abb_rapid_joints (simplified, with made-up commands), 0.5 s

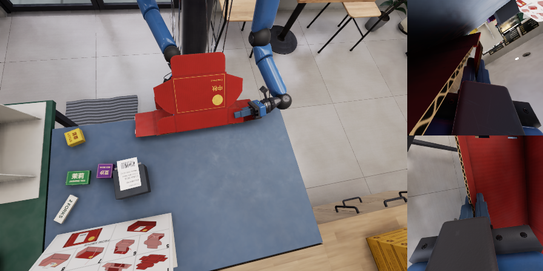R joints -17 -35 117 16 -30 -93, 362 -94 5, 72 37 -59, 64 0 77, 7. L joints 10 11 73 79 -95 38, 506 71 75, 7 -98 -18, 71 -8 70, 6. Torso joints 692. Base. Camera 821 -233 843, -29 17 -94, 19 98 11
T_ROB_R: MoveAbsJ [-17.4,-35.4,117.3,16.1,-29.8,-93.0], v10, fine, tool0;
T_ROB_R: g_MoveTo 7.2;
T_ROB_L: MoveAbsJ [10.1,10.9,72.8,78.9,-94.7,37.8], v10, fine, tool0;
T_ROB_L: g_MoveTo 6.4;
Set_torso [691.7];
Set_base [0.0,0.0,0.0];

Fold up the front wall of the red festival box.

T_ROB_R: MoveAbsJ [-12.1,-31.0,115.2,22.4,-39.3,-98.0], v60, fine, tool0;
T_ROB_R: g_MoveTo 0.2;
T_ROB_L: MoveAbsJ [11.6,3.8,84.1,84.3,-92.1,43.9], v100, fine, tool0;
T_ROB_L: g_MoveTo 44.4;
Set_base [0.1,-0.1,0.0];
